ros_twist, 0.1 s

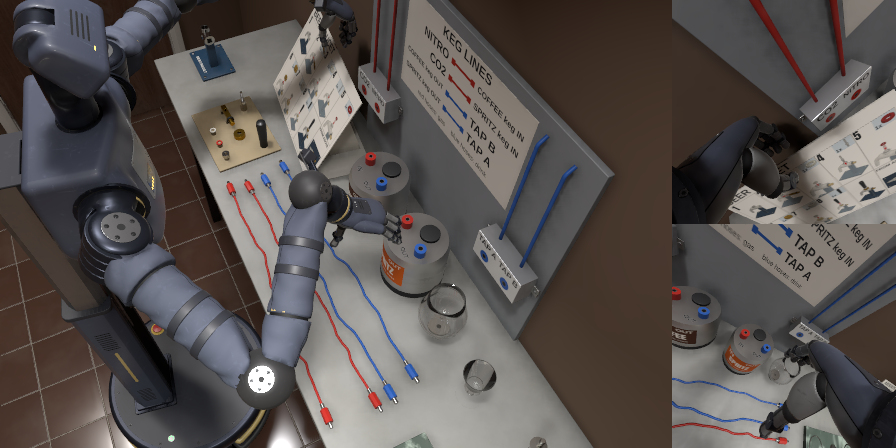R 507 -220 1196, 0 0 -100, 100 0 0, 96, tips 15 -12 123, 21 106 124, 4 106 125, -13 107 122, -28 104 102. L 620 385 1183, -16 0 -99, -99 -1 16, 37, tips 15 -20 124, 21 -73 125, 4 -73 125, -12 -73 122, -28 -76 109. Base. Camera 276 -844 2180, 15 55 -82, 96 -27 0

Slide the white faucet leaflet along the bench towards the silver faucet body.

right_twist: {linear: {x: 0.000, y: 0.000, z: 0.000}, angular: {x: 0.00, y: 0.00, z: 0.00}}
right_gripper: {position: 0.096}
right_thumb: {thumb_x: 0.000, thumb_y: 0.000, thumb_z: 0.000}
right_index: {index_x: 0.000, index_y: 0.000, index_z: 0.000}
right_middle: {middle_x: 0.000, middle_y: 0.000, middle_z: 0.000}
right_ring: {ring_x: 0.000, ring_y: 0.000, ring_z: 0.000}
right_little: {little_x: 0.000, little_y: 0.000, little_z: 0.000}
left_twist: {linear: {x: 0.000, y: 0.000, z: 0.000}, angular: {x: 0.00, y: 0.00, z: 0.00}}
left_gripper: {position: 0.038}
left_thumb: {thumb_x: 0.000, thumb_y: 0.000, thumb_z: 0.000}
left_index: {index_x: 0.000, index_y: 0.000, index_z: 0.000}
left_middle: {middle_x: 0.000, middle_y: 0.000, middle_z: 0.000}
left_ring: {ring_x: 0.000, ring_y: 0.000, ring_z: 0.000}
left_little: {little_x: 0.000, little_y: 0.000, little_z: 0.000}
cmd_vel: {linear: {x: 0.000, y: 0.000}, angular: {z: 0.00}}
